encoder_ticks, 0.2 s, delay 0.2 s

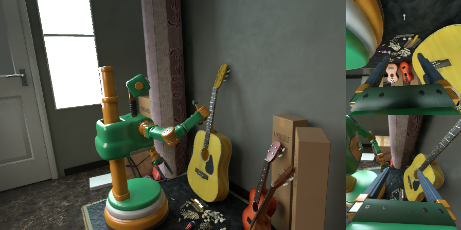R joints 97 90 -67 84 -31 95 -62, 321 -250 652, 26 86 -44, 96 -27 4, 80. L joints 28 49 -88 102 32 -17 4, 273 46 213, 25 -61 -75, 92 38 -1, 80. Torso joints 280. Camera -372 -1288 957, 47 86 -19, 87 -49 -7
3146,3074,1287,3004,1694,3128,1343,80,2366,2610,1043,3212,2416,1850,2091,80,280

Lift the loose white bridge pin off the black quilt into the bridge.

3136,3064,1314,2993,1689,3138,1356,80,2367,2617,1049,3229,2419,1837,2089,80,236
